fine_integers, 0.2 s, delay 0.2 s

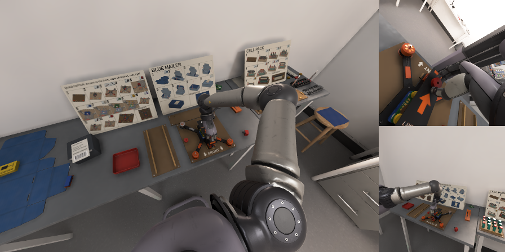R 392 -262 73, 0 0 -100, -100 8 0, 18, tips 13 22 104, 20 53 105, 5 52 105, -8 34 51. Base. Head -22 55. Camera 118 -28 666, 53 -21 -82, -38 -93 0
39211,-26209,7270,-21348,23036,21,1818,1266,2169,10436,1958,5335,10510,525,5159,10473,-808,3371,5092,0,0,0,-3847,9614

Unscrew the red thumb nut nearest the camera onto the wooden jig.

39353,-26356,7390,-30489,7790,4,342,1243,3439,10127,1858,4591,10306,524,4515,10274,-807,3472,4791,8,8,0,-3845,9613
